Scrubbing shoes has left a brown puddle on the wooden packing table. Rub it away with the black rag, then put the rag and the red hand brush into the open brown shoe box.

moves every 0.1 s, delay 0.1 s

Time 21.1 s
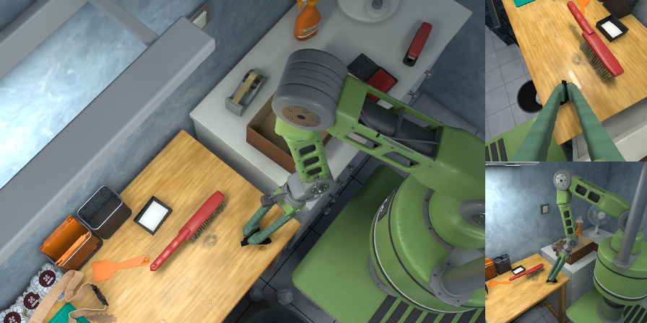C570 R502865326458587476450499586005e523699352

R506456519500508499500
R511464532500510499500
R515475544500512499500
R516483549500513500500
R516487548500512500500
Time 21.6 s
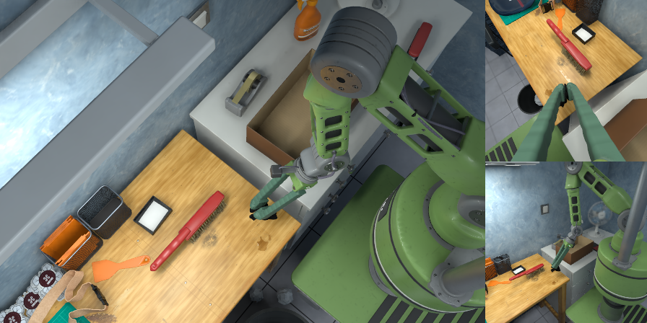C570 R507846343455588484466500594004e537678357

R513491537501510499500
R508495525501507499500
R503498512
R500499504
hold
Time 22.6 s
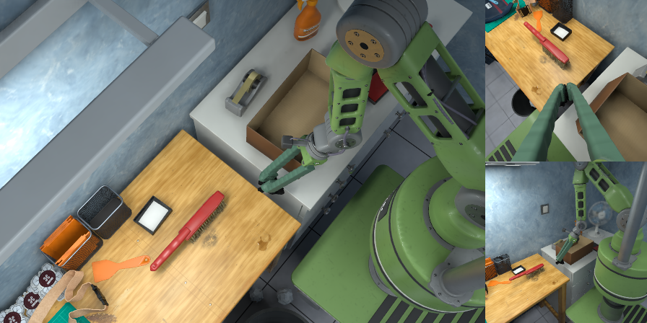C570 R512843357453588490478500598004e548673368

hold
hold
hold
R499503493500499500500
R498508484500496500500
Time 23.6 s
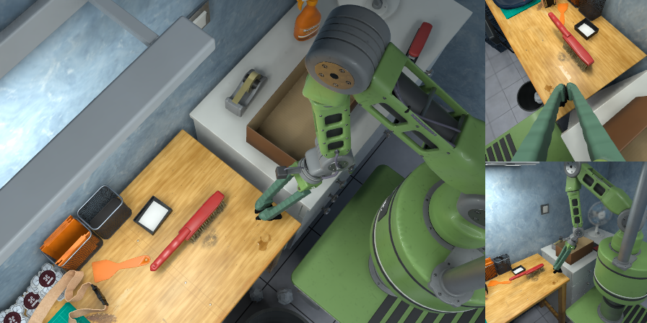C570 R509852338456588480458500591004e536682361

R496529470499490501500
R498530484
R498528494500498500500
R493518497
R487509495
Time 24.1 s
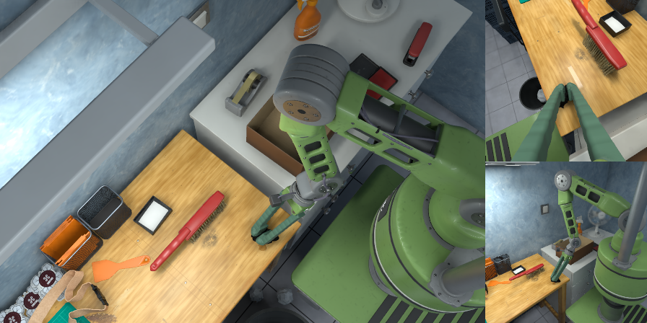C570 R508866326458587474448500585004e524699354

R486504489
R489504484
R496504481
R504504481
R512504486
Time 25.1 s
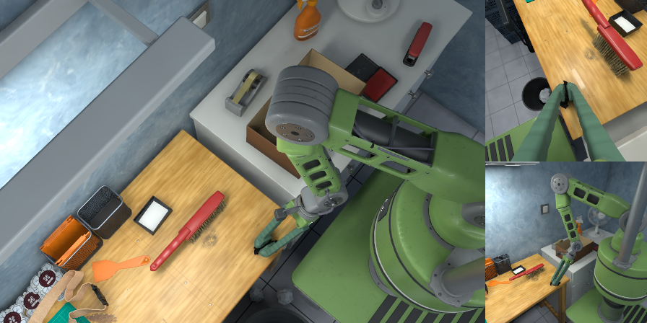C570 R510868319458587474448500585004e520703347

R493503516
R485503511
R482504502
R482503493
R491503485
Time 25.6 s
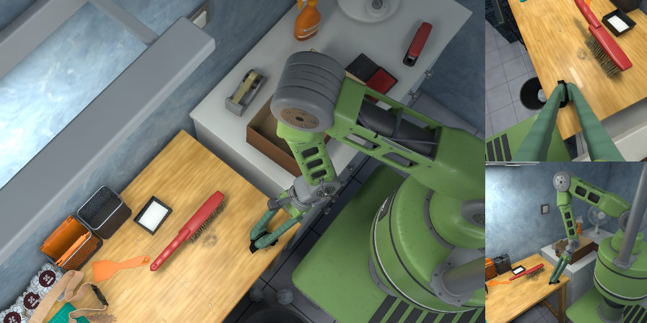C570 R507868324459588474448501585004e522701352

R501503483
R510503488
R516503496
R515503506
R509504513
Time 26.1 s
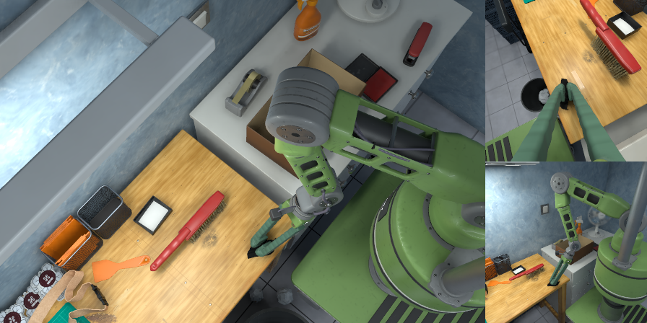C570 R508868319458587475448499585004e520702345

R497504511
R489503505
R491500499
R498494496500501500500
R503478499500503500500
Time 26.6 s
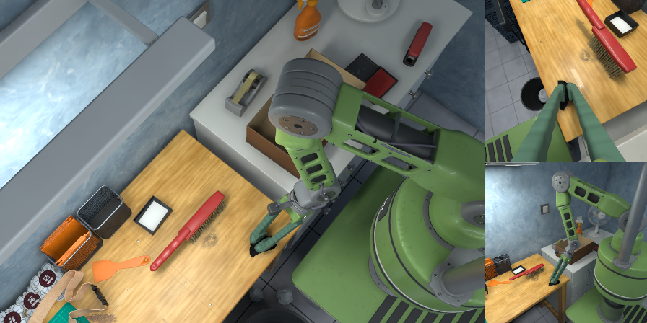C570 R507868321459588475448500585004e521701349

R503461508500506500500
R503457521500508500500
R504462534500510500500
R506473545500511500500
R507483551500511499500
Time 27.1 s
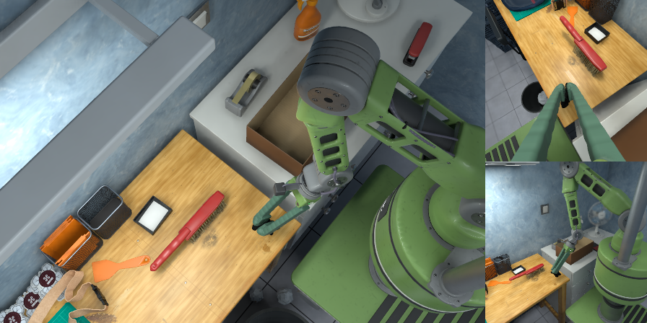C570 R508848332455587481460500592004e532682351

R507489551500511499500
R506491548501511499500
R504492536501509499500
R503495522501506499500
R501498511
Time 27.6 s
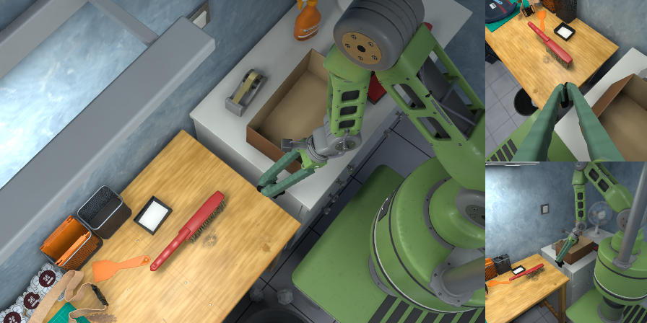C570 R512843355454588488476501597004e546674367

hold
hold
hold
hold
hold
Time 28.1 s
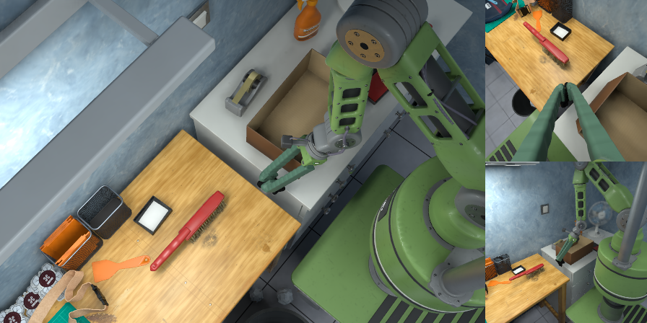C570 R512843357454588490479500598004e548673368

hold
hold
hold
hold
R500500499
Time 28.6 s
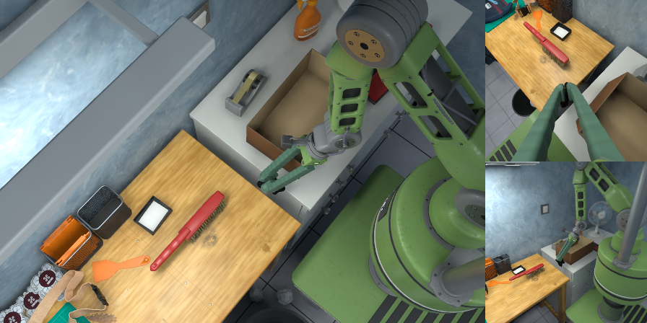C570 R512843357454588490479500598004e548673368

R500502493500499500500
R500506485500496501500
R500511472500493501500
R501514460500491500500
R502517452500489500500
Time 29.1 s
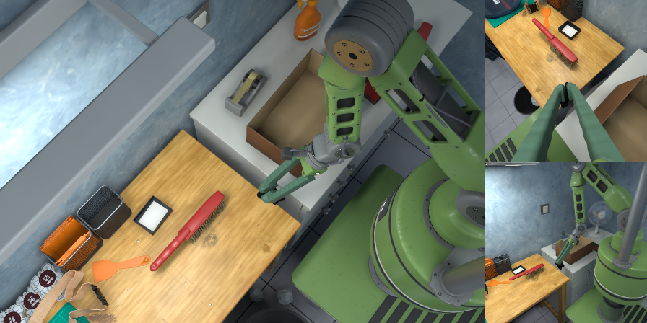C570 R512846348454588486471500596004e543676365

R502518449499488501500
R502518449499488501500
R502519451499488501500
R501523461499490501500
R501527474499493500500
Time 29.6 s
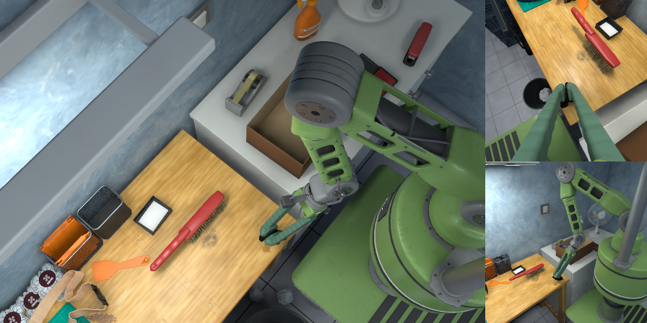C570 R513856322458588477452499588004e527689349

R501529487499496500500
R500527497
R500517506
R500506512
R494505512
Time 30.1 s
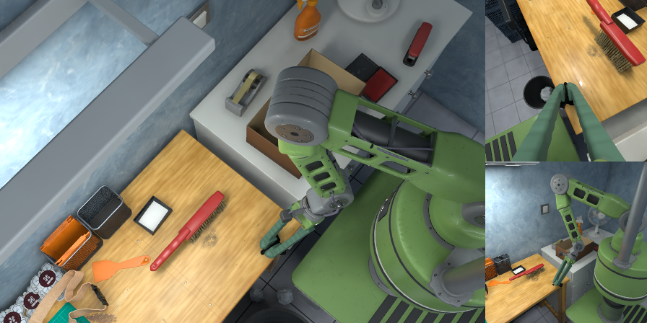C570 R513868318458587474447500585004e520703346

R490504510
R486504505
R484504499
R487504492
R492504488
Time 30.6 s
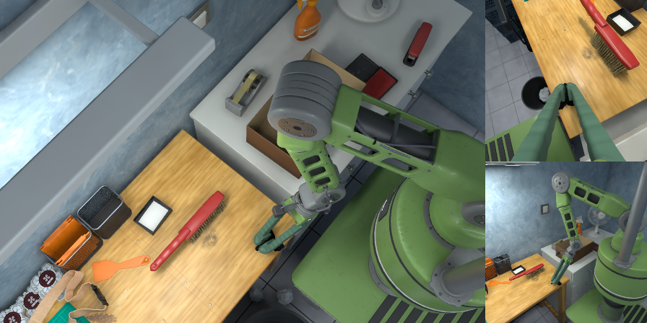C570 R509868320459588475448500585004e521702348

R501504487
R507504489
R511504494
R514504499
R513504506
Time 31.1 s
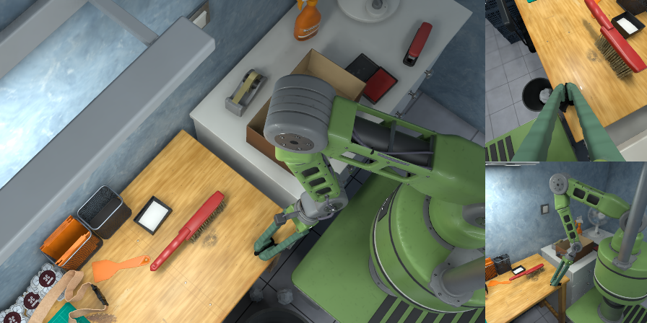C570 R510868316457587475447499585004e519703342

R508504510
R500504512
R493504510
R489504504
R487504498
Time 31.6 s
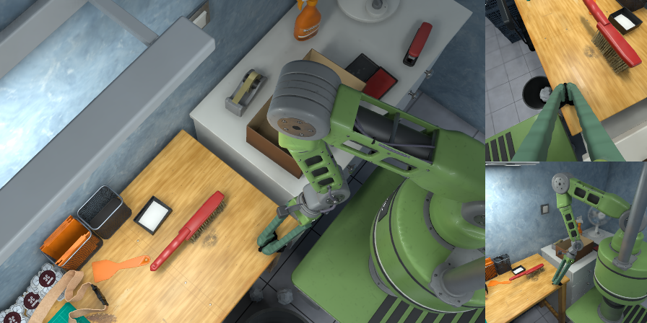C570 R511868320459587474447500585004e521703349

R491504492
R498504489
R506504492
R510504498
R507504504
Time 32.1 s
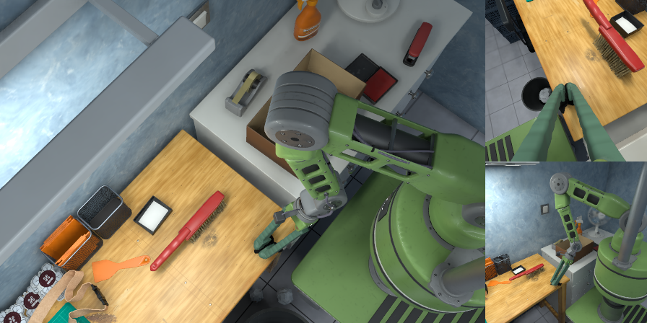C570 R510868317458587475448499585004e519702344

R502503508
R498497507500501499500
R496488505500503499500
R497472506500504499500
R500459512500506500500
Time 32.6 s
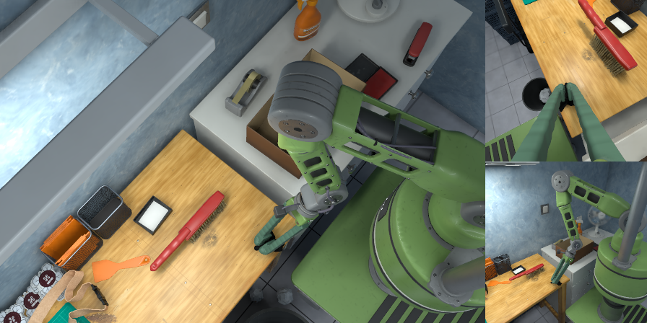C570 R510864320458587476450500587004e521700347

R502459526500508500500
R503468538500510499500
R503479547500511499500
R503486551500511500500
R503489551500511500500
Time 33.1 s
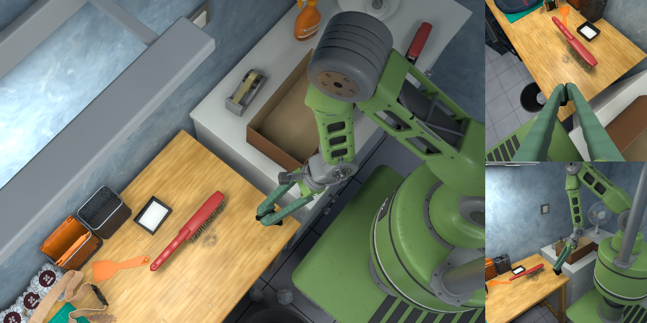C570 R511847338455588483465501594004e536679356

R503491546501510499500
R502493534501507499500
R501496521501505499500
R500498510
hold
